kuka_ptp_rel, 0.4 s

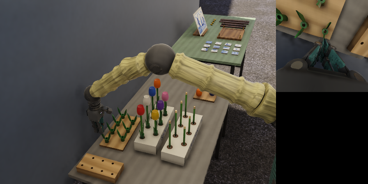R joints 116 13 -26 68 23 -51 -16, 851 -592 89, -1 0 -100, 37 93 0, 3. Torso joints 618. Base. Camera 619 574 1043, 1 -85 -53, -100 3 -5

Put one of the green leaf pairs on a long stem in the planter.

PTP_REL {A1 2.50, A2 4.67, A3 7.37, A4 0.19, A5 -12.37, A6 1.27, A7 7.07}
GRIP(0.0)
